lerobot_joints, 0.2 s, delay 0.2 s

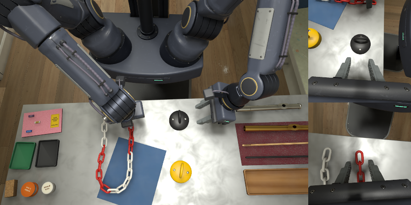R joints -22 40 12 105 -24 61 35, 359 -27 821, -20 -6 -98, -27 96 0, 42. L joints 5 9 -11 122 14 51 -110, 351 211 870, 5 -48 -87, -99 -10 0, 42. Torso joints 414. Camera 600 118 1547, -38 -8 -92, -8 100 -5
{"right_j1.pos": -21.6, "right_j2.pos": 40.3, "right_j3.pos": 11.8, "right_j4.pos": 104.7, "right_j5.pos": -23.7, "right_j6.pos": 61.1, "right_j7.pos": 34.7, "right_grip.pos": 38, "left_j1.pos": 4.7, "left_j2.pos": 8.6, "left_j3.pos": -11.4, "left_j4.pos": 121.5, "left_j5.pos": 14.4, "left_j6.pos": 50.7, "left_j7.pos": -110.0, "left_grip.pos": 38, "t1.pos": 414.4}

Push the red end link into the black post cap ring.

{"right_j1.pos": -21.5, "right_j2.pos": 40.5, "right_j3.pos": 11.7, "right_j4.pos": 105.2, "right_j5.pos": -24.0, "right_j6.pos": 60.1, "right_j7.pos": 34.5, "right_grip.pos": 2, "left_j1.pos": 4.7, "left_j2.pos": 8.6, "left_j3.pos": -11.4, "left_j4.pos": 121.5, "left_j5.pos": 14.4, "left_j6.pos": 50.7, "left_j7.pos": -110.0, "left_grip.pos": 38, "t1.pos": 414.4}
